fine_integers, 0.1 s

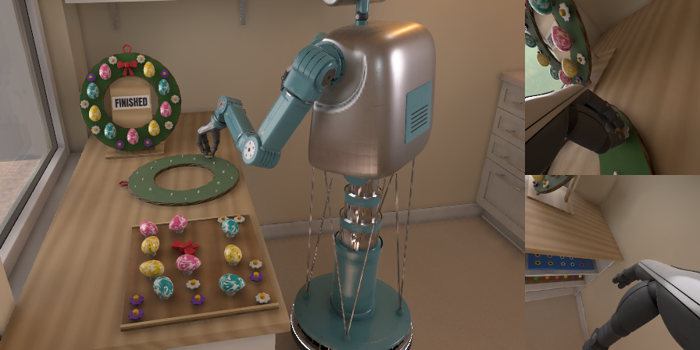R 442 -203 202, 0 0 -100, 100 0 0, 96, tips 15 -12 123, 21 106 124, 4 106 125. L 545 188 38, 0 0 -100, -97 -22 0, 5, tips 14 -36 124, 24 -54 126, 7 -57 126. Base. Camera -621 1267 719, 58 -69 -44, -77 -64 -1
44211,-20271,20188,22202,22220,0,9600,1503,-1202,12308,2122,10564,12425,404,10633,12533,54469,18795,3758,-24570,19548,-20,485,1447,-3551,12366,2409,-5390,12574,669,-5682,12567,0,0,0

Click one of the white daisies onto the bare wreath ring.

44215,-20268,20166,22204,22220,-5,9600,1500,-1198,12308,2123,10560,12426,403,10630,12534,54302,18984,4867,-24601,19523,-12,933,1446,-3297,12365,2412,-5700,12575,670,-5935,12568,1,1,0
